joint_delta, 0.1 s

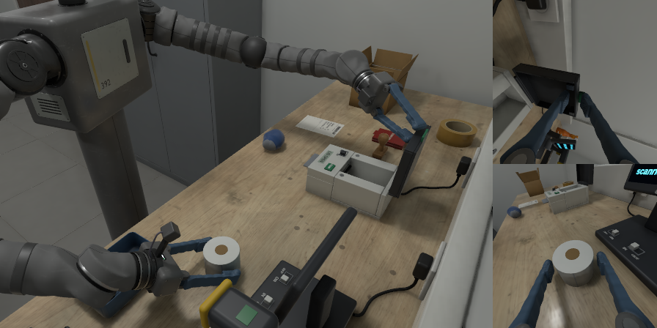R joints 21 77 -46 106 -53 32 -84, 512 -301 37, 50 72 -48, 82 -57 0, 91. L joints 71 20 -59 53 -88 35 -141, 856 53 217, 67 -69 -28, 20 -20 96, 25. Camera 733 -728 617, -28 77 -58, 94 34 -1

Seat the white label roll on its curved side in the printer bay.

R509480489491478496513494 L503488504479506503484498
